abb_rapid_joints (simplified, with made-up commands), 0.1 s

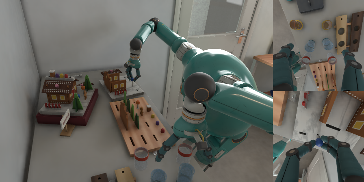R joints 138 92 -106 130 100 -79 113, 411 -275 66, 6 -7 -100, 63 -77 9, 11, tips 0 -15 145, 12 13 147, -12 13 146. L joints 142 118 -93 105 -73 109 13, 377 492 194, 1 0 -100, 100 -7 1, 126, tips 0 75 145, 12 -74 147, -12 -74 147. Torso joints 378. Base. Camera 593 865 652, -16 -85 -51, -99 17 3
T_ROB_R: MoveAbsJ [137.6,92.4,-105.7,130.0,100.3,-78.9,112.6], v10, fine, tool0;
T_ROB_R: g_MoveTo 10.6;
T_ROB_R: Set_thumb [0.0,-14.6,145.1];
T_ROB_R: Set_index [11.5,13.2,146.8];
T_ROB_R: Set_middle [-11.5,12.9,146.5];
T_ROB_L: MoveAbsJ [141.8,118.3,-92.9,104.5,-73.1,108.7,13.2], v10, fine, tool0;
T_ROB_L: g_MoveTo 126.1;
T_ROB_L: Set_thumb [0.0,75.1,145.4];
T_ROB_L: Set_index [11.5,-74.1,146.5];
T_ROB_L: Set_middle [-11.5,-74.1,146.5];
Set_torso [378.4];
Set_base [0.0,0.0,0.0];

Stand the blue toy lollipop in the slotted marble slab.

T_ROB_R: MoveAbsJ [137.1,92.2,-105.9,129.9,99.7,-78.3,112.7], v20, fine, tool0;
T_ROB_R: g_MoveTo 0.0;
T_ROB_R: Set_thumb [0.0,-4.0,141.2];
T_ROB_R: Set_index [11.5,4.5,143.8];
T_ROB_R: Set_middle [-11.5,4.5,143.6];
Set_base [0.0,-0.1,0.0];
